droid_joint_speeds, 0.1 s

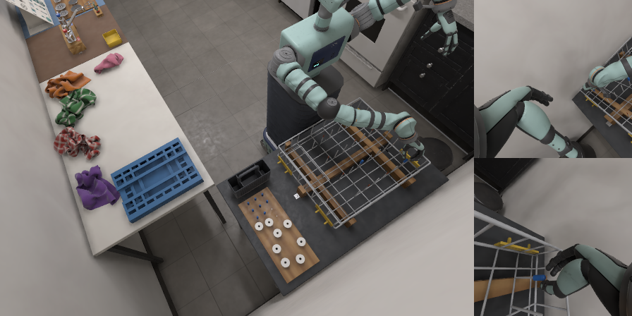R joints 92 21 -77 53 82 -59 25, 672 14 1002, 24 -24 -94, 71 70 0, 18, tips 13 25 104, 20 55 105, 5 54 105. L joints 139 69 -84 98 139 -111 95, 438 153 1366, 0 0 -100, -100 0 0, 81, tips 13 10 103, 18 -89 104, 3 -90 105. Torso joints 277. Base. Camera 773 -806 2101, -42 16 -89, 52 85 -10

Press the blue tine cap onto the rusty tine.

[0.09, -0.22, 0.10, -0.43, 0.14, -0.02, -0.27, 0.76, 0.000, 0.000, 0.000, 0.000, 0.000, 0.000, 0.000, 0.000, 0.000, 0.00, 0.00, 0.00, 0.00, 0.00, 0.00, 0.00, 0.00, 0.000, 0.000, 0.000, 0.000, 0.000, 0.000, 0.000, 0.000, 0.000, 0.000, 0.000, 0.000, 0.00]
